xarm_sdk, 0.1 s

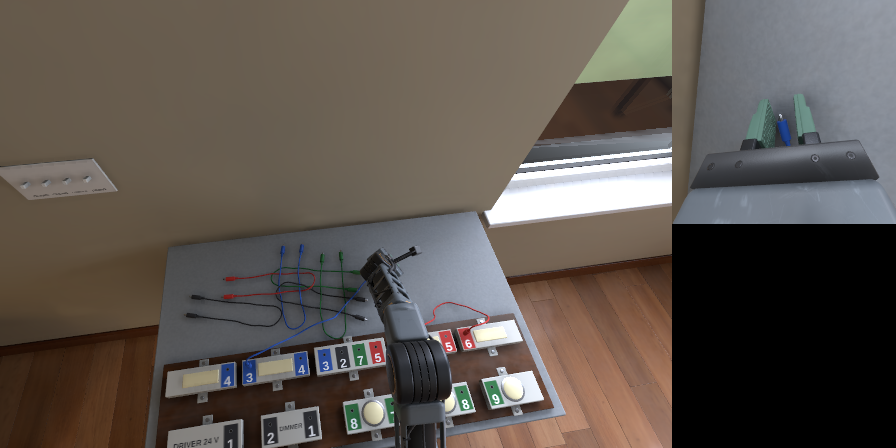R 656 -109 13, 44 -40 -80, -85 -47 -24, 26. Base. Camera 190 156 1003, 54 -11 -84, -16 -99 2
arm.set_servo_cartesian([656.2, -109.0, 13.0, -163.4, -33.2, -70.5])
arm.set_gripper_position(234)
base.move(0.0, 0.0, 0.0)

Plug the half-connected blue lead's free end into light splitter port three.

arm.set_servo_cartesian([655.2, -108.8, 16.0, -163.5, -33.2, -70.4])
arm.set_gripper_position(236)
